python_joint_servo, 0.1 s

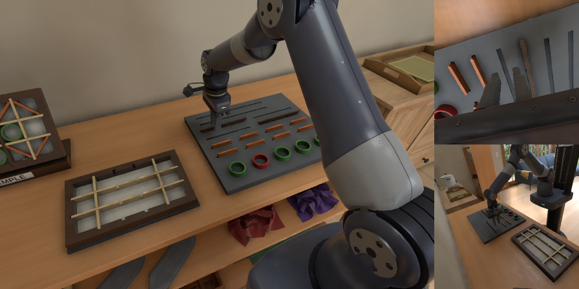R joints -3 57 65 0 58 -87, 620 33 72, 0 0 -100, 100 0 0, 22. Torso joints 524. Base. Camera 6 302 605, 67 -30 -68, -41 -91 0
arm.servo_j([-0.058, 1.001, 1.132, 0.003, 1.004, -1.513])
arm.gripper.move(0.022)
torso.move(0.524)
base.move(0.000, 0.000, 0.000)

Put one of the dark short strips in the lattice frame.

arm.servo_j([0.025, 1.052, 1.030, -0.001, 1.054, -1.593])
